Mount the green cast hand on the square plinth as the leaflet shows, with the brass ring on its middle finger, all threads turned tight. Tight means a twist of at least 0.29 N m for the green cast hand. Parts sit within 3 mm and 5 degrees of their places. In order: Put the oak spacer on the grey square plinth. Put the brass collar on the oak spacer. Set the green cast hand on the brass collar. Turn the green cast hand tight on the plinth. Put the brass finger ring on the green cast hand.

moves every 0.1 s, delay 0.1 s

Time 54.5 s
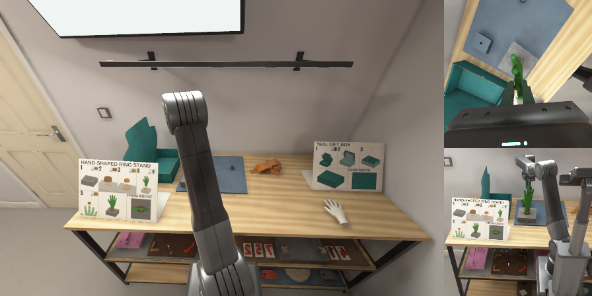C533 R455610430500600500538500407015e475532342

R500499499501555500500
R500499499501556500500
R500499499501556500500
R500499500501555500500
R501499500501555500500
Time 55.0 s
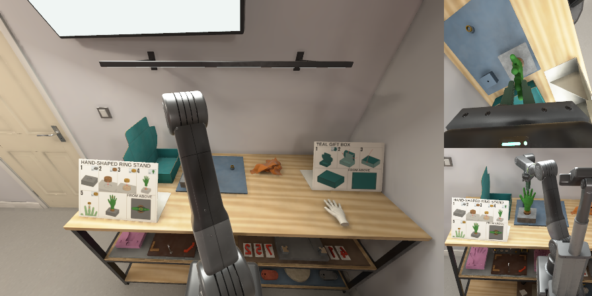C533 R455610430501600500439500421015e475532342

R501499500501556500500
R501499500501556500500
R501499500501555500500
R501499500501555500500
R501499500501555500500
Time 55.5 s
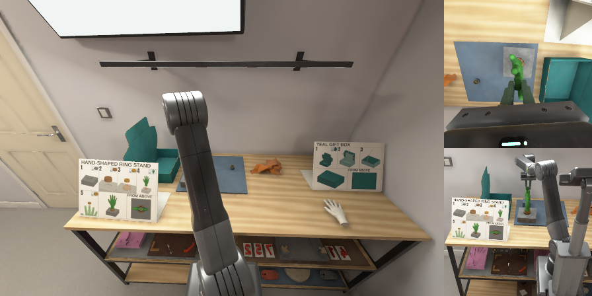C533 R454610430500600499401500514015e475532342

R501499500501556500500
R501499500501556500500
R502499500501555499500
R502499500501555499500
R502499500501556500500
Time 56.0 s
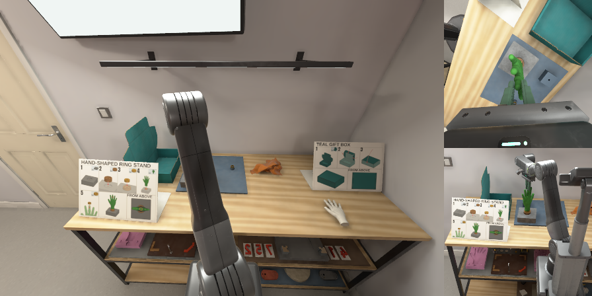C533 R454610430500600500462500593015e475532342

R502499499501556500500
R502499499501555500500
R502499499501555500500
R502499499501555500500
R501499499500552500511
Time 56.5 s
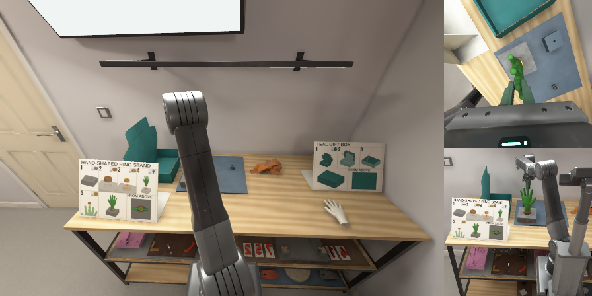C533 R455610430500600500561500579015e476531342

R501499499500532500500
R501499499501511500500
hold
R501499499500500500500
hold
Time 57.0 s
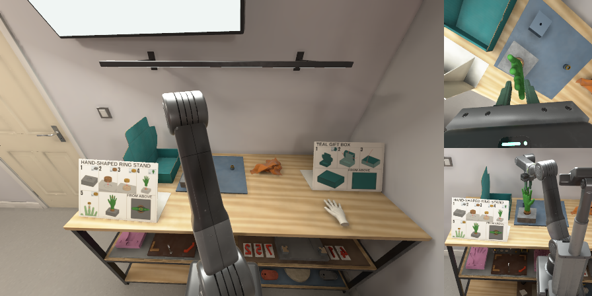C533 R454610430500600500581500558026e475531342

hold
hold
R501489499500475500500
R501480499500450500500
R501484499500442500500
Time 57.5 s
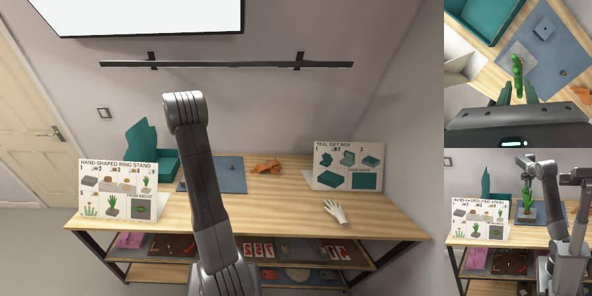C533 R455606430500600500555500583026e476531341

R501494499500442500500
R501499499500442500500
R501499499500442500500
R501499498500442500500
R500499499500442500500
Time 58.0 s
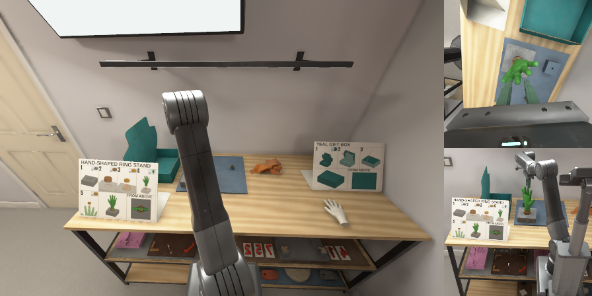C533 R455604430500600500452500588026e476531341

R500499499500442500500
R501499499500442500500
R501499499500442500500
R501499499500442500500
R501499498500442500500
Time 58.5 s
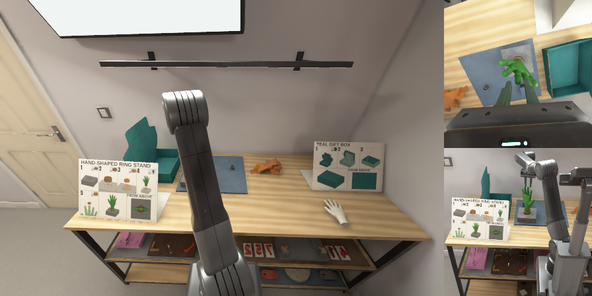C533 R454604430500600500400500497026e476531341

R501499498500442500500
R501499499500442499500
R501500499500442499500
R501500499499442500500
R501499499499442500500
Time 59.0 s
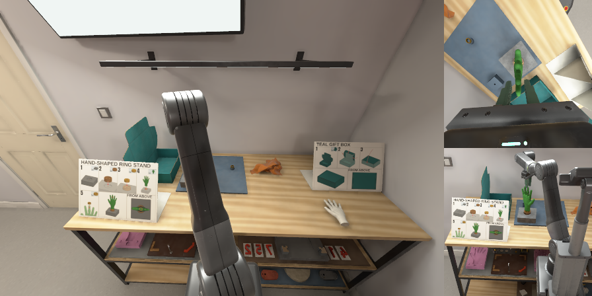C533 R454604430500600500456500410026e476531341

R501499499500442500500
R501499499500442500500
R501499499500442500500
R501499499500442500500
R501499498500442500500
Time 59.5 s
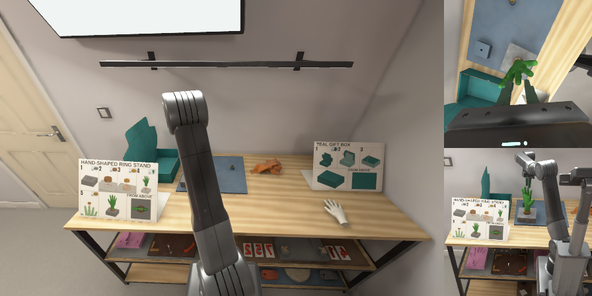C533 R455604430501600500560499420026e476531341

R501499498500442500500
R501499499500442500500
R501501499500445500500
R501510499500456501500
R501517499500470501474
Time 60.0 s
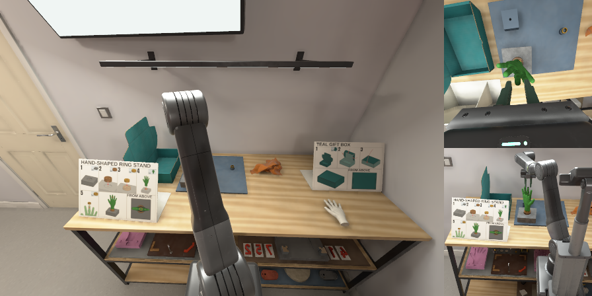C533 R455606430500600500600500507026e476531341

R501513499500485500500
hold
hold
hold
hold
R501499499500504500500
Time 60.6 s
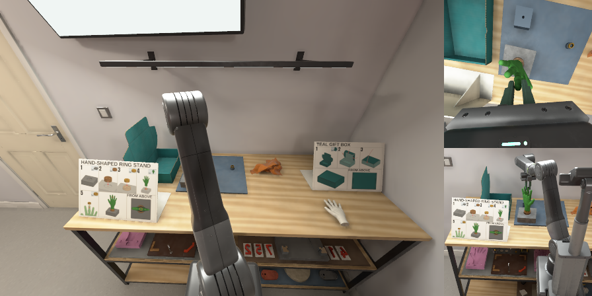C533 R454610430500600500598500520015e475531342

R501499499500523500500
R501499499500544500500
R501499499500554500500
R501499499500555500500
R501499499501555500500
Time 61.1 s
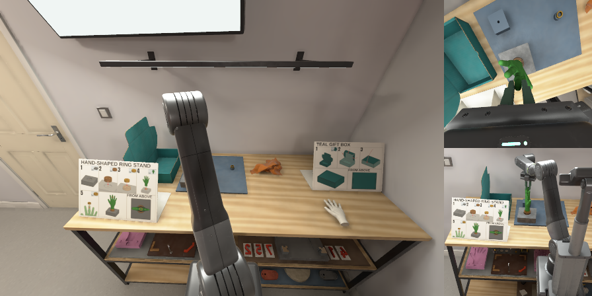C533 R455610430500600500585500447015e475532342

R501499499501555500500
R501499499500556500500
R500499499500556500500
R500499499500555500500
R500499499501555500500
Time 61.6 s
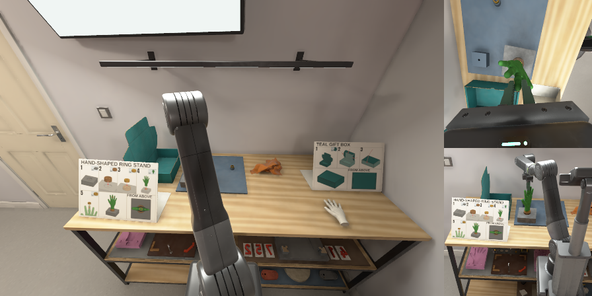C533 R455610430500600500497500400015e475532342

R500499499501556500500
R500499500501555500500
R500499500501555500500
R501499500501556500500
R501499500501556500500
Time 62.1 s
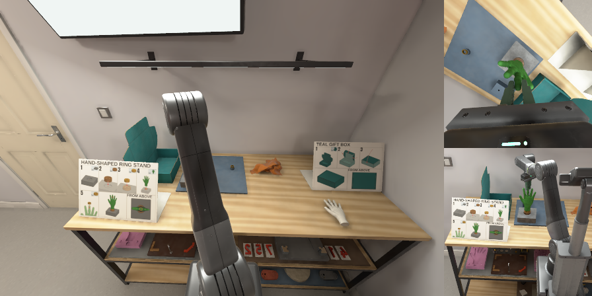C533 R454610430500600500412500453015e475532342

R501499500501555500500
R501499500501555500500
R501499500501555500500
R501499500501555500500
R501499500501556500500
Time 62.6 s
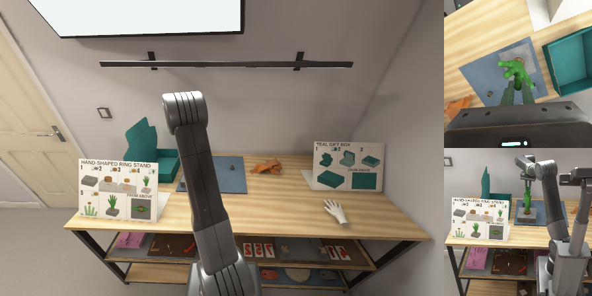C533 R454610430500600500415500552015e475532342

R501499500501556500500
R501499500501555499500
R501499500501555499500
R501499500501556500500
R501499499501556500500
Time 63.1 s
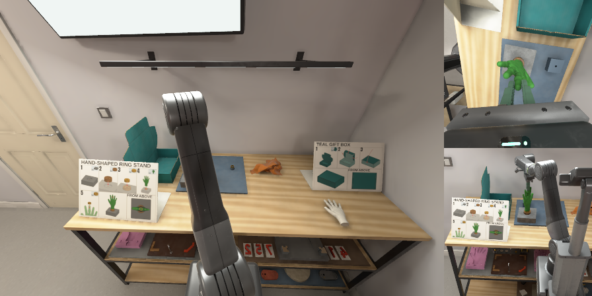C533 R454610430500600500503500600015e475532342

R501499499501555500500
R501499499501555500500
R501499499501552500511
R501499499501532500500
R501499499501511500500
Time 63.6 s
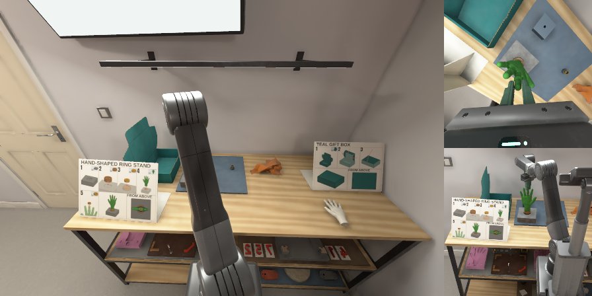C533 R454610430500600500580500560015e475532342

hold
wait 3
R501499499500500500500
hold
hold
R501489499500475500500
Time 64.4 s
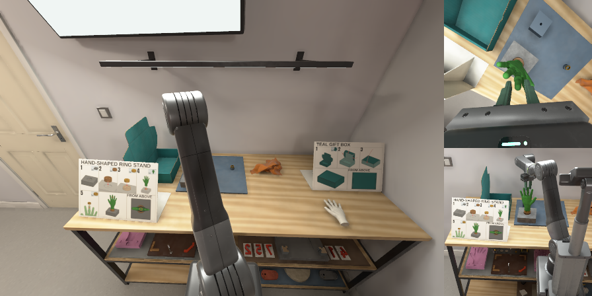C533 R454610430500600500581500558026e475532342

R501480499500451500500
R501484499500444500500
R501494499500445500500
R501499499499446500500
R501499499499446500500
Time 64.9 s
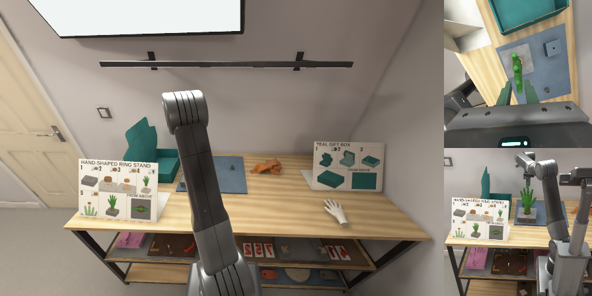C533 R454605430500600500507500600026e476531341

R501499499500446500500
R501499499500446500500
R501499499500447500500
R501499499500447500500
R501499499500446500500
